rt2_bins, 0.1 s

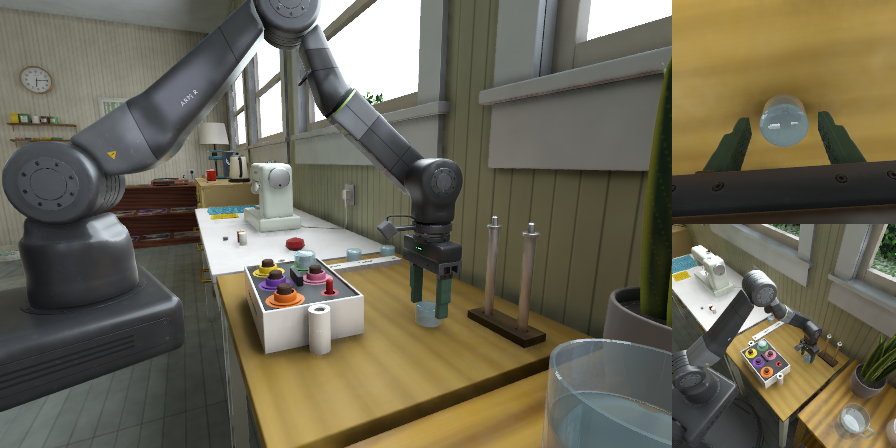R 530 -340 36, 0 0 -100, 35 94 0, 65. Base. Camera 13 -668 298, 65 73 -19, 74 -67 -1

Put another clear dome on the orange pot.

0 128 128 125 128 128 128 104 128 128 128
